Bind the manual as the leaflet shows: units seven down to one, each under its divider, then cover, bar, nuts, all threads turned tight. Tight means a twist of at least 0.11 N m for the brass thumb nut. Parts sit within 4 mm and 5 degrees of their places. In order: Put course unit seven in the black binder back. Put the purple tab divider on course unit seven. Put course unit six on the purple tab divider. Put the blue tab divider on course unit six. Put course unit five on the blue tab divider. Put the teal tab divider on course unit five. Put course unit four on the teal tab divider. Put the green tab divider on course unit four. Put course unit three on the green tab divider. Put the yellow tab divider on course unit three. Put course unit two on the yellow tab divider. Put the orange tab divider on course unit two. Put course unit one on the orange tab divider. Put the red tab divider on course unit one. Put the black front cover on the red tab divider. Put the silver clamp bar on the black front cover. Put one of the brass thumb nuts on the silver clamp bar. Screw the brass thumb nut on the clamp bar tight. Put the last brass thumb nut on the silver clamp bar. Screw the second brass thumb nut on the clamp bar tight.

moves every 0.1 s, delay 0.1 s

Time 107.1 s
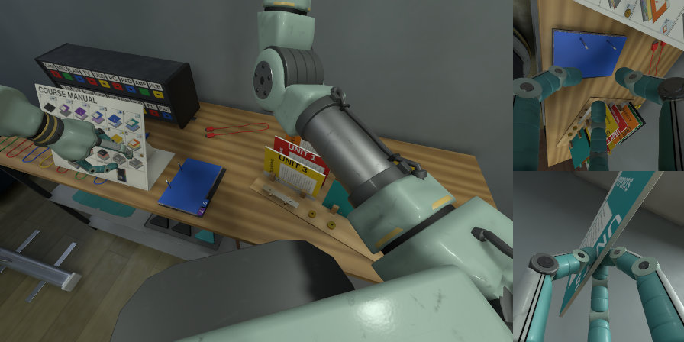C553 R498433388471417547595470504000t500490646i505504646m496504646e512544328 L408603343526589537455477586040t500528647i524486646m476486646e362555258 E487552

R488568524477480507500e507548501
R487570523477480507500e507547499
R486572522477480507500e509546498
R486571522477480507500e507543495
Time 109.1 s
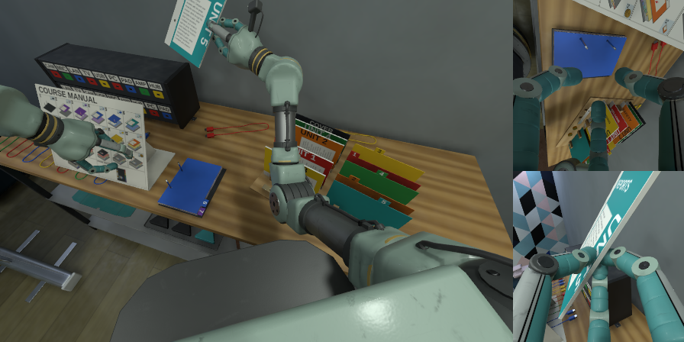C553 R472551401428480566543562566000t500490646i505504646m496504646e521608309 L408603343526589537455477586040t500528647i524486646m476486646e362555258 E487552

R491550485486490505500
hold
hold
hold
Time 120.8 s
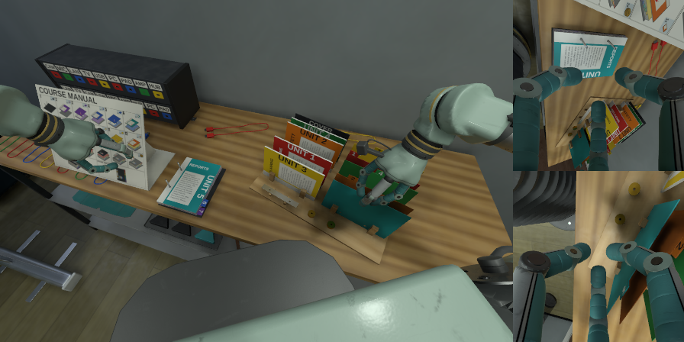C553 R568609315475595484564529572020t500482647i515509647m484509646e636561278 L408603344526589537455477586040t500528647i524486646m476486646e361555259 E487552

R532507519504489487500
R518504512503493492500
hold
R503500501
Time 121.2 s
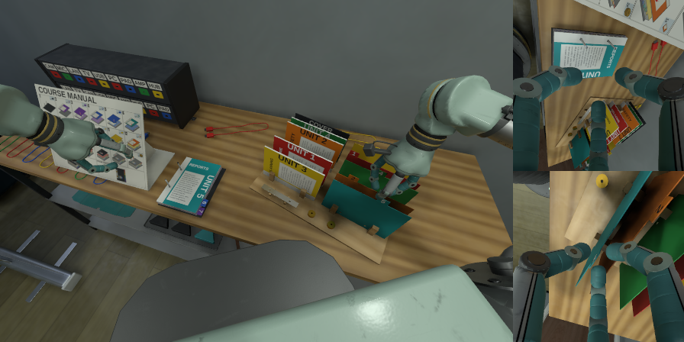C553 R578611321489598486558518580020t500482647i515509647m484509646e634562280 L408603344526589537455477586040t500528647i524486646m476486646e361555259 E487552

hold
hold
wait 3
R499500497
hold
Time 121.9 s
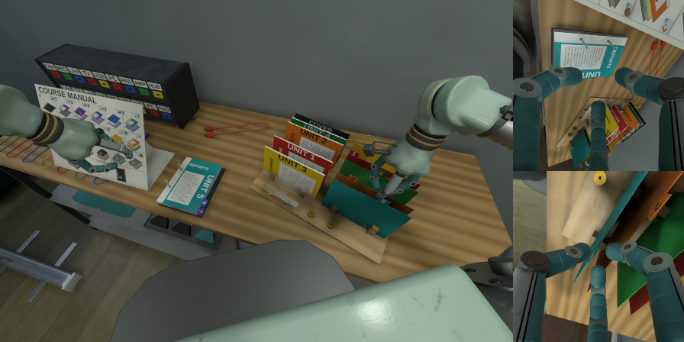C553 R579612321491599487557516581020t500482647i515509647m484509646e634563280 L408603344526589537455477586040t500528647i524486646m476486646e361555259 E487552

hold
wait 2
R501503498
R501508498
R502515498
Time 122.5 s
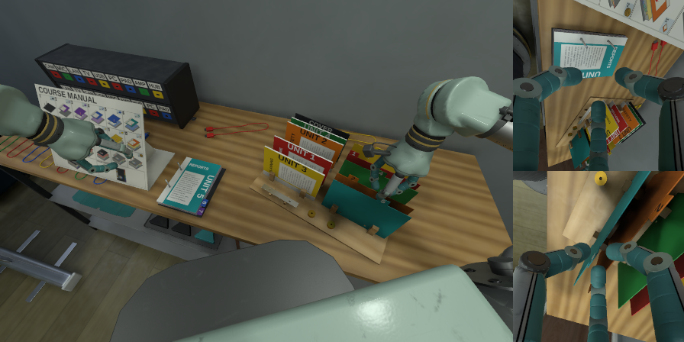C553 R579612321491599487557516581020t500482647i515509647m484509646e634563280 L408603344526589537455477586040t500528647i524486646m476486646e361555259 E487552

R502519498501500499500
R502521497
R501521497e498513498
R501519498e498514498
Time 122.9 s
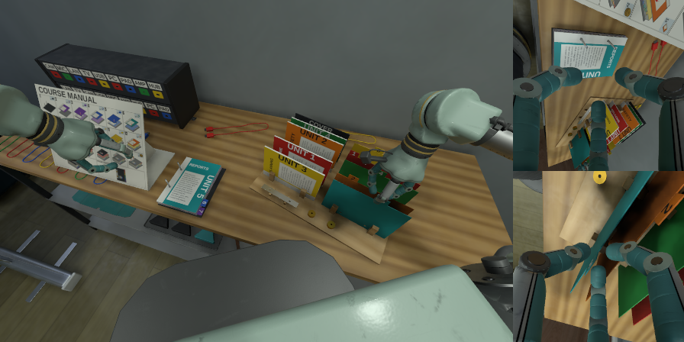C553 R579618321492599487557515581020t500482647i515509647m484509646e635564279 L408603344526589537455477586040t500528647i524486646m476486646e361555259 E487552

R500517498e498514498
R500513499
R500509499
hold
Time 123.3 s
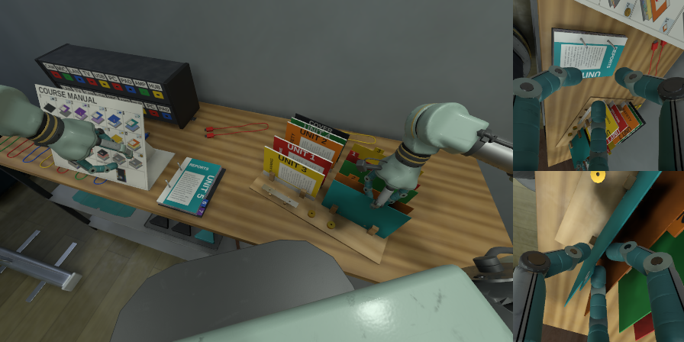C553 R580624321492599487557515581020t500482647i515509647m484509646e634568278 L408603344526589537455477586040t500528647i524486646m476486646e361555259 E487552

hold
hold
hold
Rt500505500i495497500m504498500
hold
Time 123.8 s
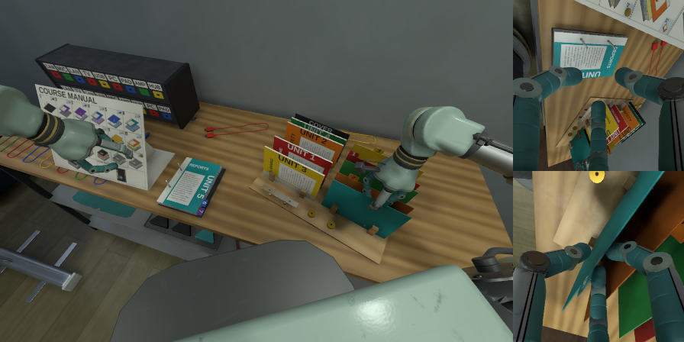C553 R580625321492599487557515581020t500482647i515509647m484509646e634569278 L408603344526589537455477586040t500528647i524486646m476486646e361555259 E487552

Rt500505500i495497499m504498500
Rt500505500i495497499m504498500
Rt500505500i495497500m504498500
Rt500505500m504498500
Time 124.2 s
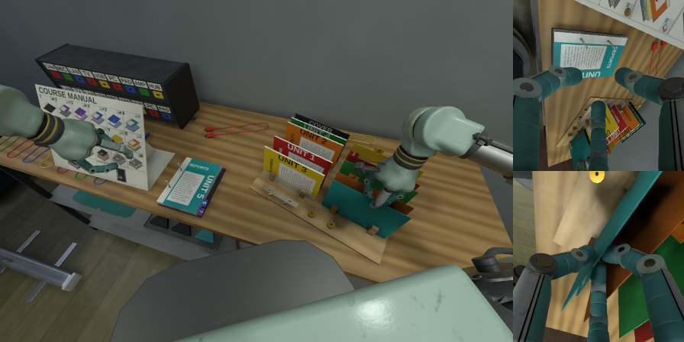C553 R580625321492599487557515581007t500489647i509506647m489506647e634569278 L408603344526589537455477586040t500528647i524486646m476486646e361555259 E487552

Rt500501500i496497500m504498500
Ri496497499m504497500
Rm505497500
Rt500507497i492495495m507496496
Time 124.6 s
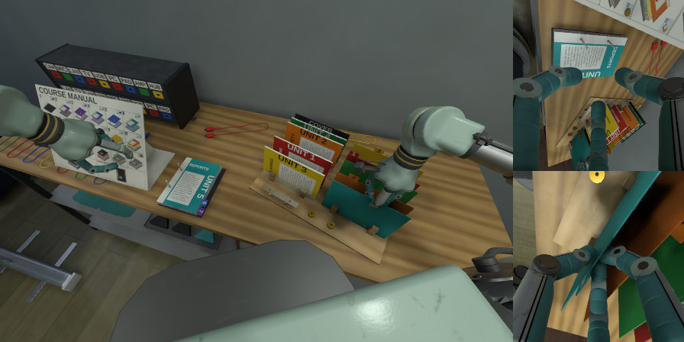C553 R580625321492599487557515581002t500489648i506504648m492505647e634569278 L408603344526589537455477586040t500528647i524486646m476486646e361555259 E487552

Rt500520489i477486483m521488484
Rt500530479i466480467m532481468
Rt500532476i463478461m534480464
R500499498
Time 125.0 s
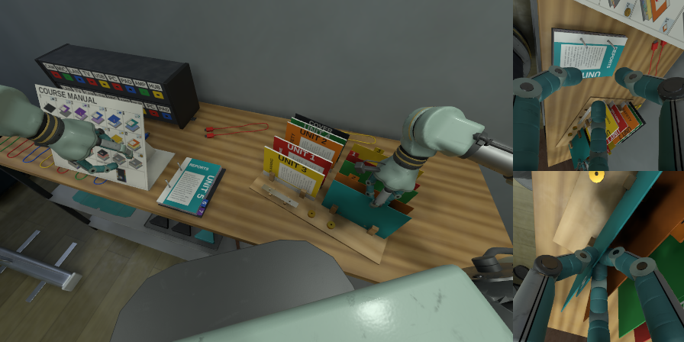C553 R580625321492599488557515581000t500492646i505504647m495504646e634569278 L408603344526589537455477586040t500528647i524486646m476486646e361555259 E487552

Ri464478462
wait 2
R500495498500500500500
R500490498501500500500
R500481498503500498500
